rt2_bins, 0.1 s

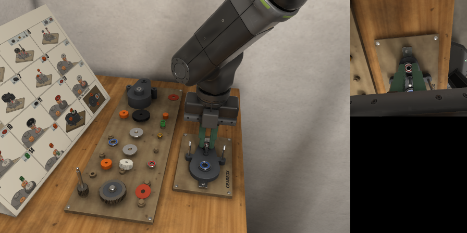R 505 4 30, 0 0 -100, -67 -74 0, 12. Camera 128 360 498, 65 -45 -61, -56 -83 2

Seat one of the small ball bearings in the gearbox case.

0 128 128 130 128 128 128 228
